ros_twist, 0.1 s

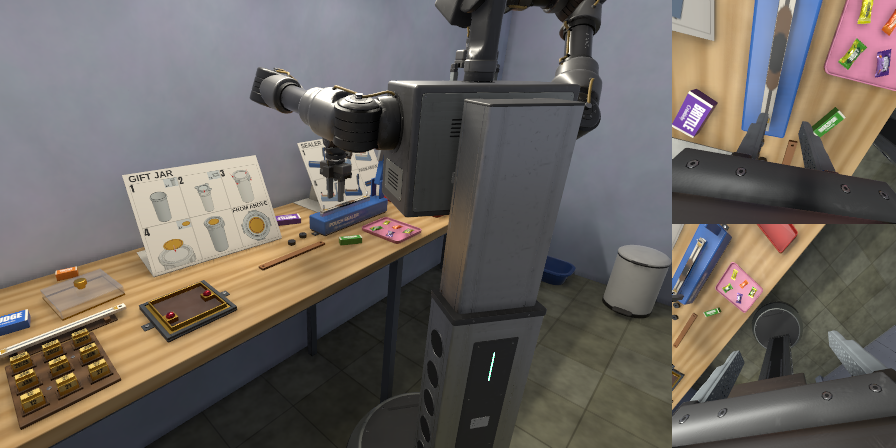R 353 -156 477, 0 0 -100, 0 -100 0, 110. L 490 230 131, 0 0 -100, -83 -56 0, 41. Base. Camera -757 459 563, 91 -17 -39, -18 -98 1

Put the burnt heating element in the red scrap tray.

right_twist: {linear: {x: 0.000, y: 0.000, z: 0.000}, angular: {x: 0.00, y: 0.00, z: 0.00}}
right_gripper: {position: 0.110}
left_twist: {linear: {x: 0.153, y: -0.160, z: 0.031}, angular: {x: 0.00, y: 0.00, z: 0.00}}
left_gripper: {position: 0.041}
cmd_vel: {linear: {x: 0.000, y: 0.000}, angular: {z: 0.00}}
